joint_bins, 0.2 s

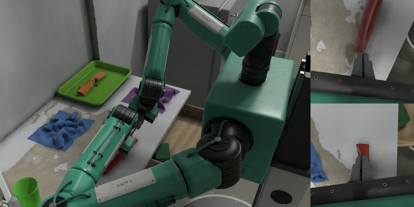R joints 115 14 -122 125 -101 62 23, 444 -22 847, 28 -1 -96, -96 1 -28, 2. L joints 80 47 -89 134 64 -90 -3, 457 159 848, 29 0 -96, -96 0 -29, 2. Torso joints 537. Base. Camera 14 796 1692, 31 -72 -62, -91 -40 1

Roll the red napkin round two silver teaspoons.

125 122 125 136 110 132 148 8 123 128 123 136 113 126 137 8 128 128 128 128
